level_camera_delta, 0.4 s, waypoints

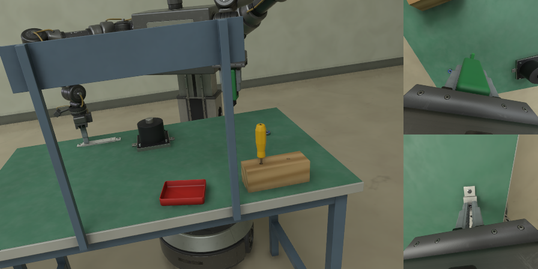R -550 552 1304, 0 100 0, -32 0 95, 8. L 67 334 1126, 0 100 0, -95 0 32, 42. Base. Camera 575, -4 41 91, 99 10 0

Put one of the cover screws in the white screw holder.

R500500500501501499510 L500499499500498500488 B500500500
